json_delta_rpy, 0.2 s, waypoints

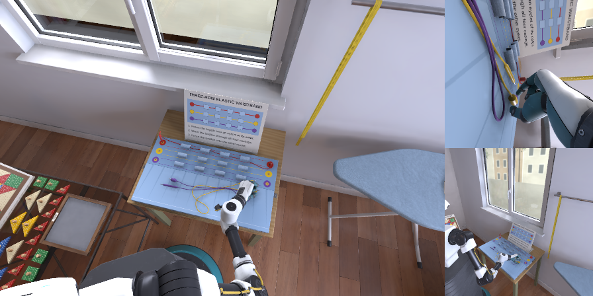R 323 -544 20, -4 -71 -70, 93 -28 23, 14, tips 15 26 124, 15 68 126, 6 43 74, -10 40 65, -21 39 59. Base. Camera 13 -294 1118, 46 -13 -88, -29 -96 -1

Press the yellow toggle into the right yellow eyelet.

{"arm": {"position": {"x": 0.8, "y": 0.7, "z": 4.5}, "rotation": {"roll": 0.6, "pitch": 2.1, "yaw": 0.0}, "thumb": {"thumb_x": 0.1, "thumb_y": -0.5, "thumb_z": 0.0}, "index": {"index_x": -0.7, "index_y": 0.2, "index_z": 0.0}, "middle": {"middle_x": 0.3, "middle_y": 0.0, "middle_z": -0.2}, "ring": {"ring_x": 0.0, "ring_y": 0.1, "ring_z": 0.7}, "little": {"little_x": 0.2, "little_y": 0.2, "little_z": 0.2}}}
